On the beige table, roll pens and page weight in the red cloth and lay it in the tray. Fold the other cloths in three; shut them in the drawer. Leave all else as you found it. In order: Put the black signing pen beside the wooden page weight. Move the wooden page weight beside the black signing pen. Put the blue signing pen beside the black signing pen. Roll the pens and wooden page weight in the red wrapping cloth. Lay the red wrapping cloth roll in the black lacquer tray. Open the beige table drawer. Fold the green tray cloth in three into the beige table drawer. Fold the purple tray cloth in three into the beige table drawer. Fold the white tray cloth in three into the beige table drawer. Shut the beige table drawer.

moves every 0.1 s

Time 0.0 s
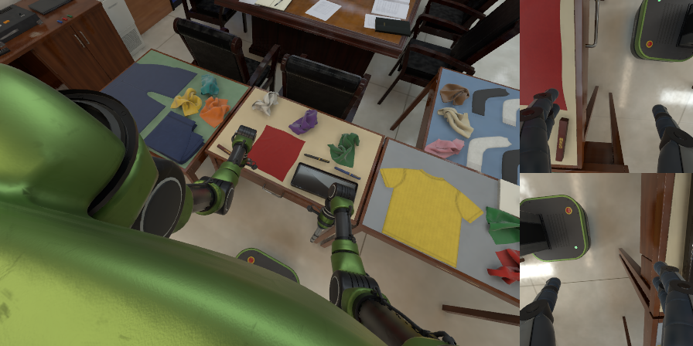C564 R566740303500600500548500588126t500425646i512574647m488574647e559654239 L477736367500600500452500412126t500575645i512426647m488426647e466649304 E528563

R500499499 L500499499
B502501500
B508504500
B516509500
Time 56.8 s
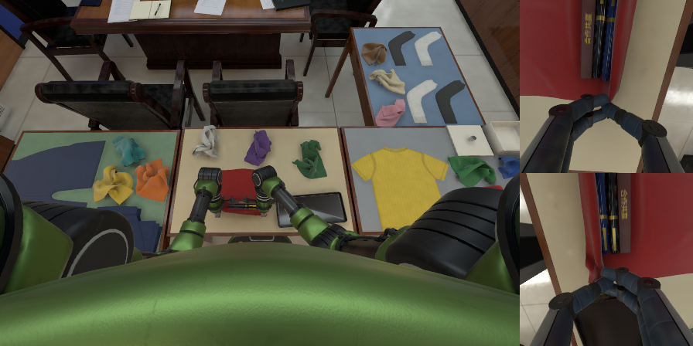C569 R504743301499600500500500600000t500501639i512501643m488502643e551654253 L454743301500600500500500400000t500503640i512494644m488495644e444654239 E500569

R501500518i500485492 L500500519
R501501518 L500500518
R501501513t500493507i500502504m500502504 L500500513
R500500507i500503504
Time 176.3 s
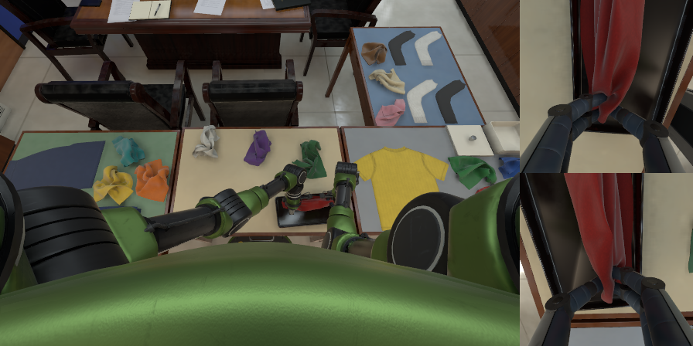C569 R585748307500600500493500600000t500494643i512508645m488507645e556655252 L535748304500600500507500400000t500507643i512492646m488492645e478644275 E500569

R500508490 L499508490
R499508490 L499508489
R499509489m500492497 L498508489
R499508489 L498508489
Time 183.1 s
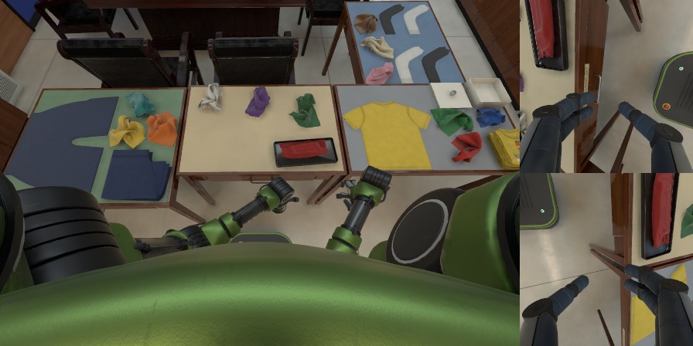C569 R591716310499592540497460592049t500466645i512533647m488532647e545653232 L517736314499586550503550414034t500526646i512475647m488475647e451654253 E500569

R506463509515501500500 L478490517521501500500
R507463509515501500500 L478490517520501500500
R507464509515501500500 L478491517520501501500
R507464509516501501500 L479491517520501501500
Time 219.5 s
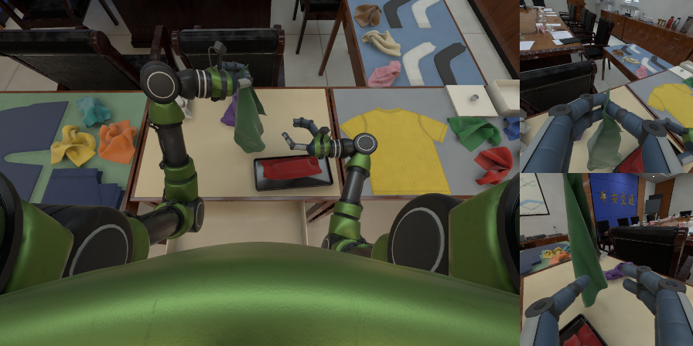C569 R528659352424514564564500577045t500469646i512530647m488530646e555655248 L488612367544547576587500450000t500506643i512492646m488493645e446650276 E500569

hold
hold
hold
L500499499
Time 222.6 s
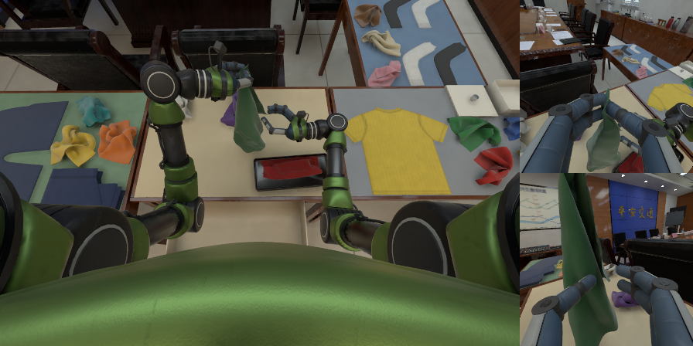C569 R507658366413500550550500587029t500477645i512522647m488523647e557652268 L488612367544547576587500450000t500506643i512492646m488493645e446650276 E500569

R486500507i500501500
hold
R497499500
Rt500504500i500495500m500496500
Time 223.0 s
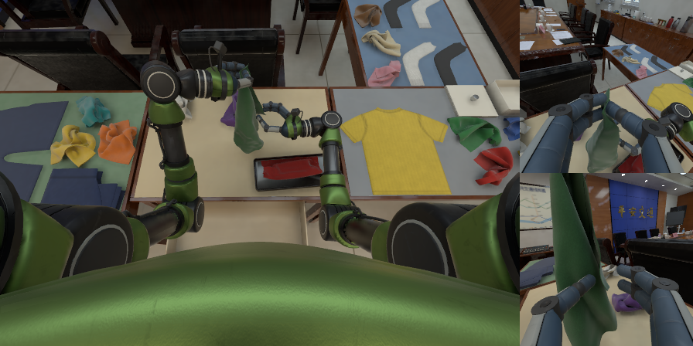C569 R503658368413500550550500587030t500476645i512523647m488523647e556652269 L488612367544547576587500450000t500506643i512492646m488493645e446650276 E500569

Rt500505500i500494500m500495500
R500499499t500505500i500494500m500495500
Rt500505500i500494500m500495500
Rt500505500i500494500m500495500
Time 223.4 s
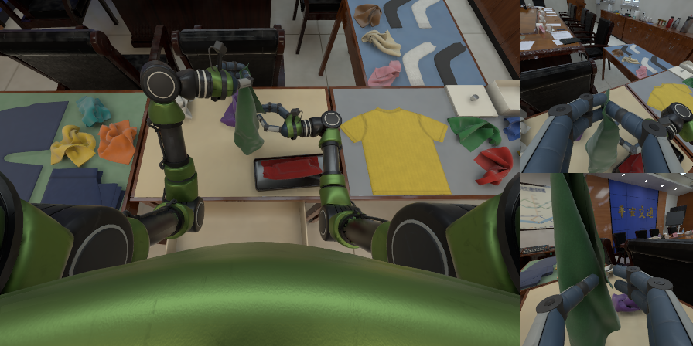C569 R503658368413500550550500587018t500482645i512517647m488517647e556652269 L488612367544547576587500450000t500506643i512492646m488493645e446650276 E500569

Rt500505500i500494500m500495500
Rt500505500i500494500m500495500
Rt500505500i500494500m500495500
Rt500505500i500494500m500495500
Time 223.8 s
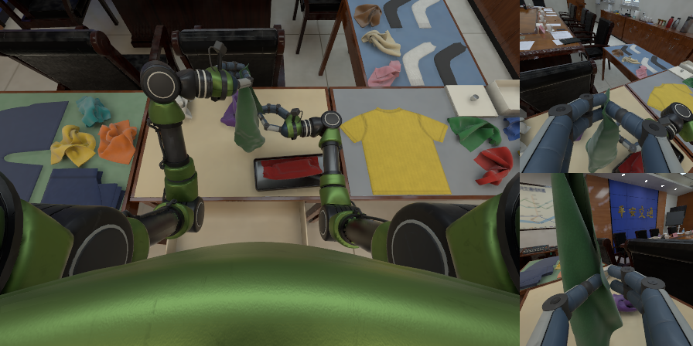C569 R503658368413500550550500587006t500488646i512510647m488512647e556652269 L488612367544547576587500450000t500506643i512492646m488493645e446650276 E500569

Rt500505500i500494500m500495500
Rt500505500i500494499m500495500
Rt500505500i500494499m500494500
Rt500506500m500494500
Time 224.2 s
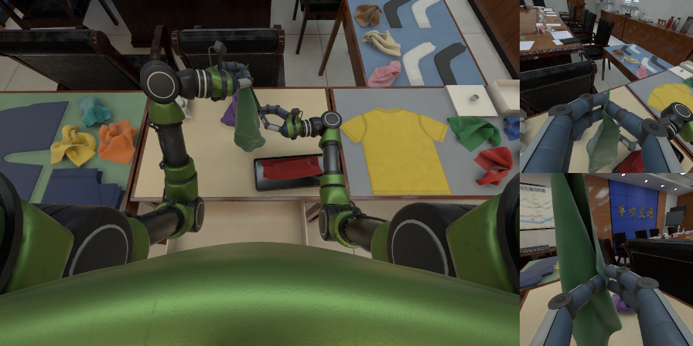C569 R503658368413500550550500587000t500492646i512505648m488506647e556652269 L488612367544547576587500450000t500506643i512492646m488493645e446650276 E500569

Rt500507499m500494499
Rt500507497i500493497m500495498
Rt500513494i500487495m500490496
Rt500517491i500484493m500487494
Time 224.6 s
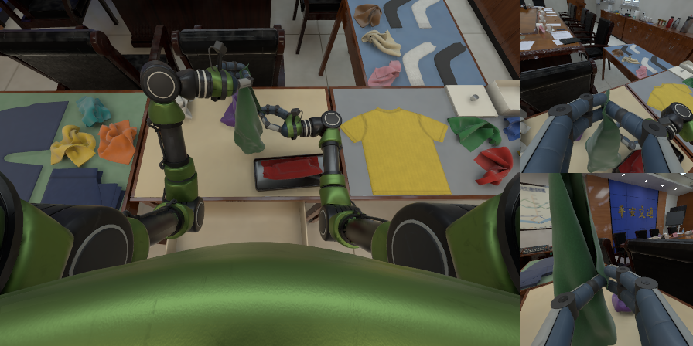C569 R503658368413500550550500587000t500493647i512505648m488505648e556652269 L488612367544547576587500450000t500506643i512492646m488493645e446650276 E500569

hold
hold
Rt500516492
hold
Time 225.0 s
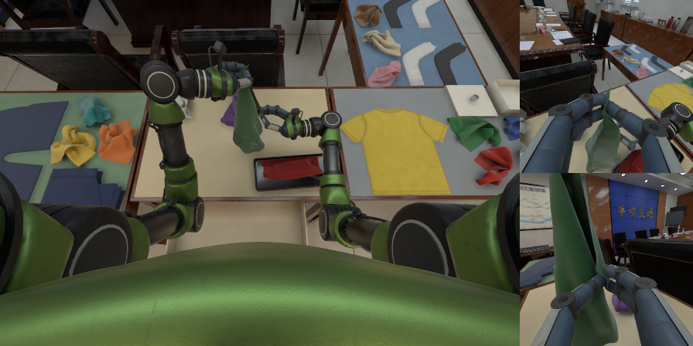C569 R503658368413500550550500587000t500494647i512504648m488504648e556652269 L488612367544547576587500450000t500506643i512492646m488493645e446650276 E500569

hold
hold
hold
hold
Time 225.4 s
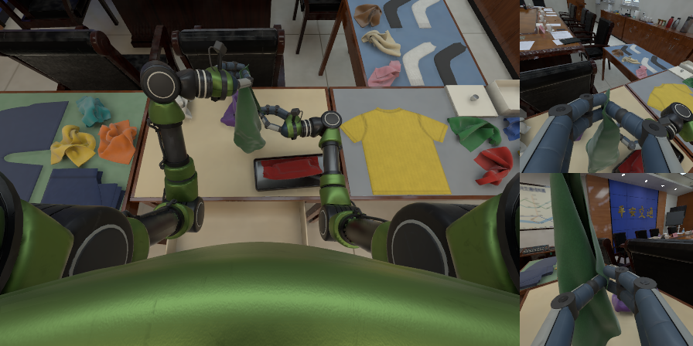C569 R503658368413500550550500587000t500494647i512504648m488504648e556652269 L488612367544547576587500450000t500506643i512492646m488493645e446650276 E500569

hold
hold
hold
hold
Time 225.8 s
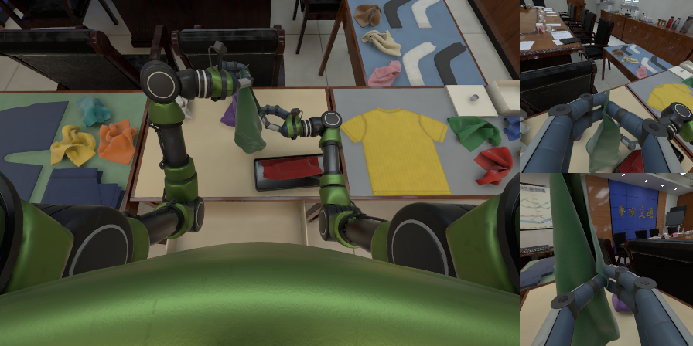C569 R503658368413500550550500587000t500494647i512504648m488504648e556652269 L488612367544547576587500450000t500506643i512492646m488493645e446650276 E500569

hold
hold
hold
hold
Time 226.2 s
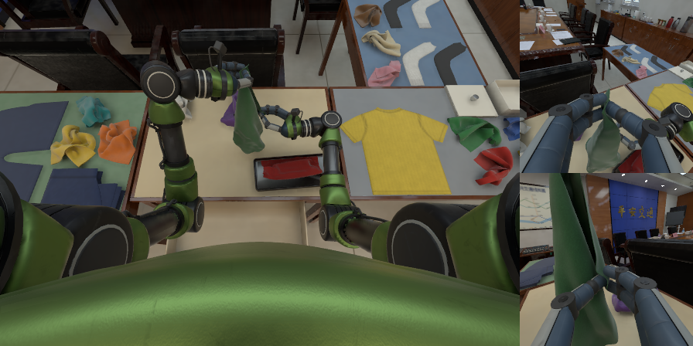C569 R503658368413500550550500587000t500494647i512504648m488504648e556652269 L488612367544547576587500450000t500506643i512492646m488493645e446650276 E500569

hold
hold
hold
hold
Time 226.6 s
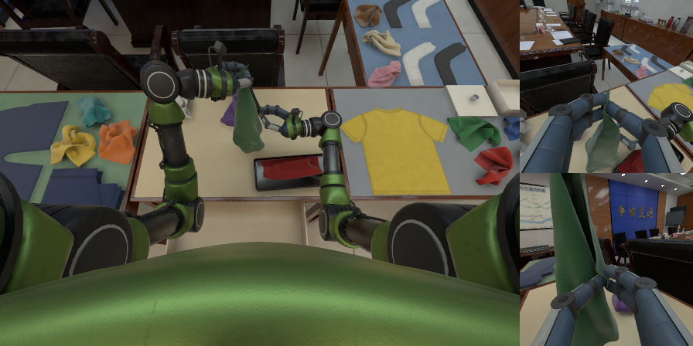C569 R503658368413500550550500587000t500494647i512504648m488504648e556652269 L488612367544547576587500450000t500506643i512492646m488493645e446650276 E500569

hold
hold
hold
hold
